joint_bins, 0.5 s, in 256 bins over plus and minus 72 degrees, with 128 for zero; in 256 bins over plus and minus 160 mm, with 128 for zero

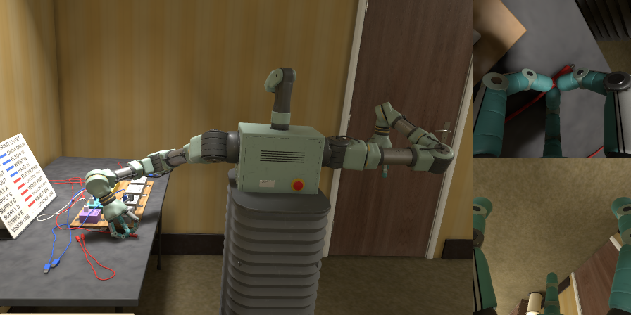R joints 97 100 -68 128 -133 150 150, 231 -474 274, 0 0 -100, 100 0 0, 142, tips 0 -82 147, 71 41 147, -71 41 147. L joints 63 32 114 100 -45 -130 -12, 94 522 7, -8 -51 -86, -14 -84 52, 7, tips 0 15 131, 8 -4 132, -9 -4 132. Torso joints 312. Base. Camera -1247 273 719, 96 -10 -27, -8 -99 7

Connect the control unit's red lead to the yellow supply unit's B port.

128 128 128 128 128 128 128 255 128 128 128 128 128 128 128 128 128 136 130 118 134 123 122 126 0 128 128 128 129 128 129 128 128 129 128 128 128 128
